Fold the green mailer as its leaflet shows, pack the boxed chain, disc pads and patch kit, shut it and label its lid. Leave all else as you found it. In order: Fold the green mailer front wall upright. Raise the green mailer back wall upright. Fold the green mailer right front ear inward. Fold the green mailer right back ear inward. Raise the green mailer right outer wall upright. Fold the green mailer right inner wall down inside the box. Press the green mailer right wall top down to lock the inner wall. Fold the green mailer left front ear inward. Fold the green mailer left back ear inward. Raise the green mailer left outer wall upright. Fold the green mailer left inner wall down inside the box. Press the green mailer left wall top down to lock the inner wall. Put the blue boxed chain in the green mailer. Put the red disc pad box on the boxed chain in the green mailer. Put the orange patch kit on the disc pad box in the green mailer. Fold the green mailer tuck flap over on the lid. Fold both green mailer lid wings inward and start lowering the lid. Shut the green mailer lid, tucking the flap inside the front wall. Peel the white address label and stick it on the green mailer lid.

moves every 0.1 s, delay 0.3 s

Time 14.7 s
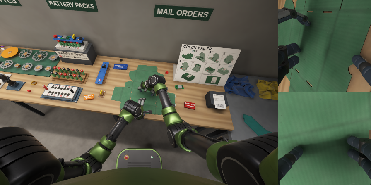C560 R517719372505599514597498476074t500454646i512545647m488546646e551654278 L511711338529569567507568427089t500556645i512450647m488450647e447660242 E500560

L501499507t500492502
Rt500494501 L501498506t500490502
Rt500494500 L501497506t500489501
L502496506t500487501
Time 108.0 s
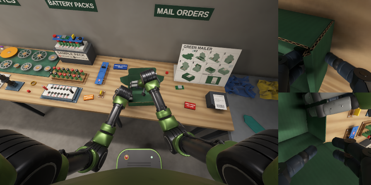C560 R491691366434571524425436484025t500479646i512520646m488521647e547655271 L481714354530589536406533498010t500508645i512481646m488481645e452659253 E500560

R492519497
R500523498500500501500
R504523499
R505521499
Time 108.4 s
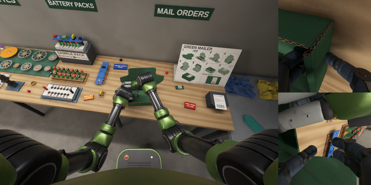C560 R478694365421558520439423481025t500479646i512520646m488521647e546655272 L481714354530588536406533498010t500508645i512481646m488481645e453659253 E500560

R506522499
R505524498t500489503
R504521497t500483505 Li500509497
Rt500476508
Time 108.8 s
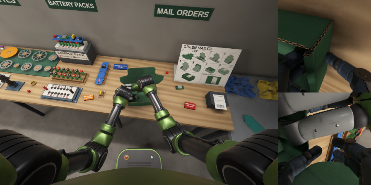C560 R478700366421557521439423480014t500489642i512520646m488521647e546655272 L481715354530589536406533498008t500508645i512483645m488482645e452659253 E500560

Rt500469510
Rt500465511
Rt500460511
Rt500457511
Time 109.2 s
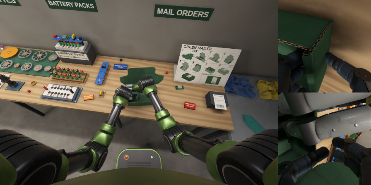C560 R479703367421557521439423480005t500498637i512520646m488521647e547655272 L481715354530589536405532498005t500507645i512486645m488484644e452659254 E500560

Rt500454509
R500516496t500452508
R501519497t500453507 L502504498
R501521497 L501506498
